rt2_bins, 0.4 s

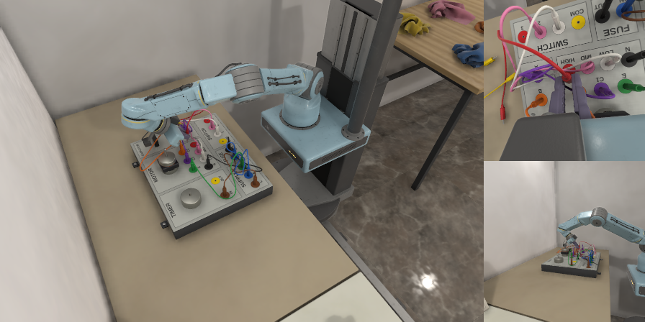R 555 3 109, -67 0 -74, 0 100 0, 10. Base. Camera 797 848 918, -32 -59 -74, -87 49 -2

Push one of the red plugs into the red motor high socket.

0 118 127 118 128 128 128 255 128 128 128
